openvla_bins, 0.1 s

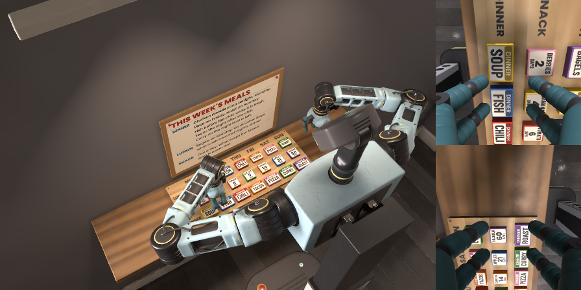R 380 -50 1624, 2 58 82, 49 71 -51, 43, tips 19 -29 131, 19 30 131, -19 30 131, -19 -30 131. L -15 202 1546, 2 58 81, -48 -71 52, 43, tips 19 30 131, 19 -30 131, -19 -30 131, -19 30 131. Base. Camera 1461, -3 -58 -82

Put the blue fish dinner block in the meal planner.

128 128 128 128 128 128 98 128 128 128 128 128 128 128 128 128 128 128 128 112 126 116 128 128 128 99 128 128 128 128 128 128 128 128 128 128 128 128 128 128 128
